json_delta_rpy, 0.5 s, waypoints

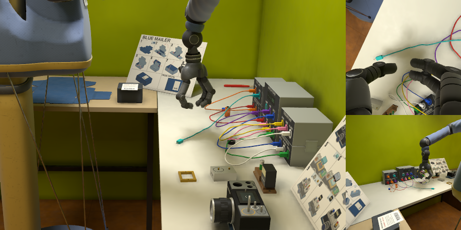R 560 -228 119, 7 -8 -99, 92 38 4, 27, tips 0 -25 159, 15 24 160, -15 24 160. Base. Camera 90 -1874 640, 21 93 -31, 98 -22 3

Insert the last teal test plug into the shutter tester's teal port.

{"arm": {"position": {"x": -69.0, "y": -56.0, "z": -25.3}, "rotation": {"roll": -1.1, "pitch": 1.2, "yaw": -19.7}, "thumb": {"thumb_x": 0.0, "thumb_y": -0.7, "thumb_z": 0.4}, "index": {"index_x": 0.0, "index_y": 0.1, "index_z": -0.1}, "middle": {"middle_x": 0.0, "middle_y": 0.9, "middle_z": -0.1}}}
